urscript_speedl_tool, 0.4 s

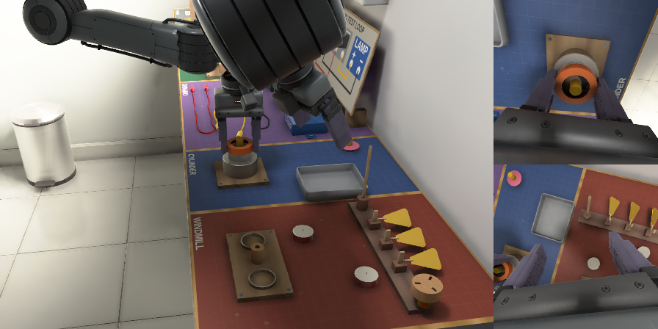R 121 377 795, 41 87 27, 56 0 -83, 94. L -23 494 965, 0 100 0, -100 0 -5, 56. Base. Camera 566, -1 49 87, 100 2 0

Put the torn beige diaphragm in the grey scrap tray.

speedl(in_tool([0.000, 0.000, 0.000, 0.00, 0.00, 0.00]), a=5) # right
rq_move(0) # right
speedl(in_tool([0.000, 0.001, -0.005, 0.00, 0.00, -1.67]), a=5) # left
rq_move(129) # left
set_base([0.000, 0.000, 0.000])
